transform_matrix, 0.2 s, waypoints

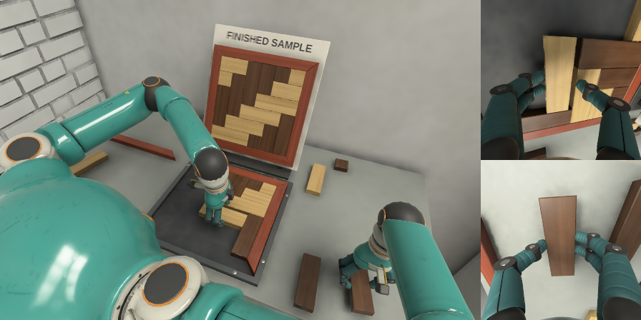R 426 -445 34, 0 0 -100, -47 88 0, 39, tips 0 -29 145, 12 27 146, -12 28 146. L 371 -61 36, 23 8 -97, 93 29 24, 48, tips 0 33 146, 12 -32 146, -12 -32 147. Base. Camera -3 -403 680, 59 45 -66, 63 -78 3
right matrix: -0.881 -0.472 0.003 0.426 -0.472 0.881 -0.003 -0.445 -0.001 -0.005 -1.000 0.034; gripper: 0.039; thumb: 0.000 -0.029 0.145; index: 0.012 0.027 0.146; middle: -0.012 0.028 0.146
left matrix: -0.299 0.926 0.231 0.371 0.954 0.289 0.077 -0.061 0.005 0.244 -0.970 0.036; gripper: 0.048; thumb: 0.000 0.033 0.146; index: 0.012 -0.032 0.146; middle: -0.012 -0.032 0.147
base: 0.000 0.000 0.000

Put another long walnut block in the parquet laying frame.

right matrix: -0.881 -0.472 0.003 0.426 -0.472 0.881 -0.003 -0.446 -0.001 -0.005 -1.000 0.047; gripper: 0.024; thumb: 0.000 -0.011 0.140; index: 0.012 0.013 0.143; middle: -0.012 0.013 0.143
left matrix: -0.298 0.926 0.231 0.380 0.954 0.288 0.076 -0.059 0.004 0.243 -0.970 0.035
